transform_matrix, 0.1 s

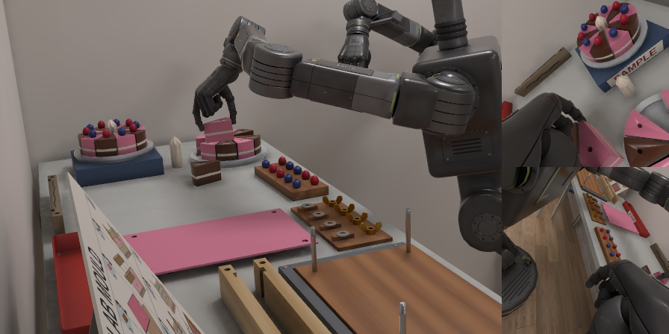R 296 -262 1012, 0 0 -100, 0 100 0, 51, tips 15 1 125, 15 92 126, 6 43 74, -10 40 66, -21 39 59. L 599 30 983, -7 -5 -100, -81 -59 8, 44, tips 15 -6 125, 15 -85 125, 6 -45 63, -10 -43 56, -22 -42 50. Base. Camera -24 1548 1337, 32 -90 -28, -95 -32 -7
right matrix: -1.000 0.000 -0.005 0.296 0.000 1.000 0.002 -0.262 0.005 0.002 -1.000 1.012; gripper: 0.051; thumb: 0.015 0.001 0.125; index: 0.015 0.092 0.126; middle: 0.006 0.043 0.074; ring: -0.010 0.040 0.066; little: -0.021 0.039 0.059
left matrix: 0.587 -0.807 -0.068 0.599 -0.809 -0.585 -0.048 0.030 -0.001 0.084 -0.996 0.983; gripper: 0.044; thumb: 0.015 -0.006 0.125; index: 0.015 -0.085 0.125; middle: 0.006 -0.045 0.063; ring: -0.010 -0.043 0.056; little: -0.022 -0.042 0.050
base: 0.000 0.000 0.000

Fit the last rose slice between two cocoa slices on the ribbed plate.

right matrix: -1.000 0.000 -0.004 0.296 0.000 1.000 0.003 -0.262 0.004 0.003 -1.000 1.012
left matrix: 0.587 -0.805 -0.083 0.587 -0.809 -0.584 -0.061 -0.040 0.001 0.103 -0.995 0.983; gripper: 0.029; thumb: 0.016 -0.019 0.125; index: 0.015 -0.073 0.125; middle: 0.006 -0.045 0.062; ring: -0.010 -0.044 0.055; little: -0.021 -0.041 0.051
